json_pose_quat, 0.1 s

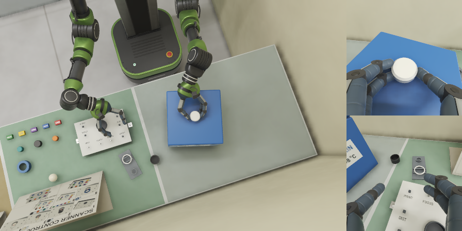R 668 -273 149, 76 29 -58, 35 -94 0, 69, tips 0 -44 146, 12 43 147, -12 42 147. L 729 73 252, 85 0 -53, 0 -100 0, 33, tips 0 27 144, 12 -26 146, -12 -19 146. Base. Camera 859 -70 1350, -14 5 -99, 30 96 1
{"right": {"position": [0.668, -0.273, 0.149], "rotation": [0.083, -0.874, -0.155, -0.452], "gripper": 0.069, "thumb": [0.000, -0.044, 0.146], "index": [0.012, 0.043, 0.147], "middle": [-0.012, 0.042, 0.147]}, "left": {"position": [0.729, 0.073, 0.252], "rotation": [0.000, 0.876, 0.001, 0.482], "gripper": 0.033, "thumb": [0.000, 0.027, 0.144], "index": [0.012, -0.026, 0.146], "middle": [-0.012, -0.019, 0.146]}, "base": [0.000, 0.000, 0.000]}

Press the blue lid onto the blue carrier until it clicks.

{"right": {"position": [0.667, -0.273, 0.149], "rotation": [0.082, -0.874, -0.156, -0.452], "index": [0.012, 0.043, 0.146], "middle": [-0.012, 0.043, 0.147]}, "left": {"position": [0.729, 0.073, 0.255], "rotation": [0.000, 0.875, 0.001, 0.485], "gripper": 0.018, "thumb": [0.000, 0.021, 0.143], "index": [0.012, -0.021, 0.145], "middle": [-0.012, -0.014, 0.145]}}
